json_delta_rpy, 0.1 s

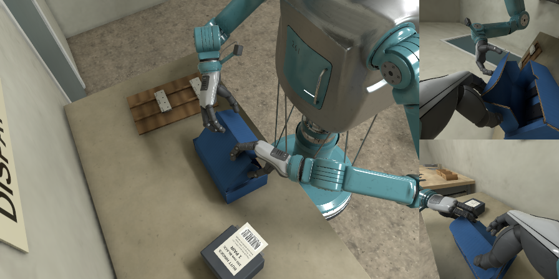R 413 30 178, -30 47 -83, 89 45 -7, 61, tips 15 9 125, 21 85 126, 4 85 125. L 436 158 135, 58 -37 -72, -25 76 -60, 50, tips 15 -15 124, 21 -80 126, 4 -79 125. Base. Camera 654 541 902, -19 -54 -82, -89 45 -9

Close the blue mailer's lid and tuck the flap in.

{"right": {"position": {"x": -0.3, "y": 10.8, "z": -4.6}, "rotation": {"roll": 0.1, "pitch": 0.3, "yaw": -0.1}}, "left": {"grip": 0.50}}
